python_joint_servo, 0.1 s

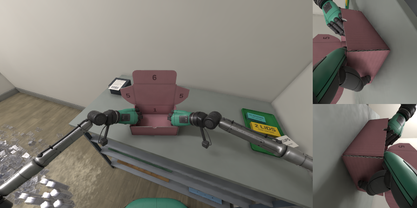R joints 39 53 -61 106 67 -26 -70, 500 -96 31, 68 9 -73, -9 100 4, 4, tips 15 32 125, 23 51 126, 4 52 124, -13 51 122, -28 52 109. L joints 20 43 -33 105 65 -41 -81, 508 122 29, 66 -5 -75, 4 100 -3, 6, tips 14 -36 123, 22 -57 123, 4 -57 122, -12 -57 120, -28 -61 109. Torso joints 295. Base. Head 0 40. Camera 112 0 533, 71 1 -70, 1 -100 0
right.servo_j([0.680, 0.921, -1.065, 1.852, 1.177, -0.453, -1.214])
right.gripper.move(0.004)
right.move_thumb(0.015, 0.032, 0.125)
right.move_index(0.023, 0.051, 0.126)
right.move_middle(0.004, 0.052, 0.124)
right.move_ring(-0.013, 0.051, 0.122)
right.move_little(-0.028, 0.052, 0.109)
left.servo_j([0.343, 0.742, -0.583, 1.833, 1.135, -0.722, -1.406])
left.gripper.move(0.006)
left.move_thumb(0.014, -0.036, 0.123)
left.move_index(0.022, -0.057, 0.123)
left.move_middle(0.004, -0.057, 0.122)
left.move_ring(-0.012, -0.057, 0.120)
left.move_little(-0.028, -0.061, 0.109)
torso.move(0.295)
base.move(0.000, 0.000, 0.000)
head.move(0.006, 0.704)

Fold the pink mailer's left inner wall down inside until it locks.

right.servo_j([0.681, 0.915, -1.079, 1.826, 1.221, -0.432, -1.272])
right.gripper.move(0.000)
right.move_thumb(0.017, 0.054, 0.117)
right.move_index(0.020, 0.040, 0.121)
right.move_middle(0.004, 0.049, 0.123)
right.move_ring(-0.012, 0.048, 0.121)
right.move_little(-0.027, 0.050, 0.109)
left.servo_j([0.328, 0.759, -0.582, 1.823, 1.230, -0.678, -1.531])
left.gripper.move(0.000)
left.move_thumb(0.020, -0.070, 0.105)
left.move_index(0.020, -0.044, 0.117)
left.move_middle(0.004, -0.055, 0.121)
left.move_ring(-0.012, -0.055, 0.119)
torso.move(0.294)
head.move(0.009, 0.704)
